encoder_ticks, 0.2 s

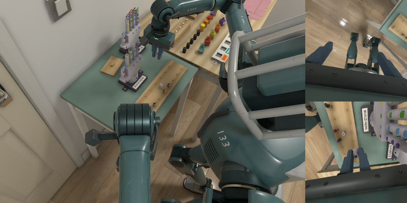R joints 117 75 -106 119 -79 96 -33, 371 -333 176, 1 0 -100, 97 -24 1, 14. L joints 135 45 -98 119 -51 97 -107, 316 156 310, 0 0 -100, 0 -100 0, 110. Torso joints 314. Base. Camera 259 336 877, 9 -53 -84, -97 -25 5
3382,2903,842,3403,1145,3136,1675,14,3582,2564,935,3396,1469,3147,835,110,314,0,0,2048

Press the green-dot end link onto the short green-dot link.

3411,2829,887,3315,1199,3193,1693,0,3582,2564,935,3396,1469,3147,835,110,314,0,0,2048
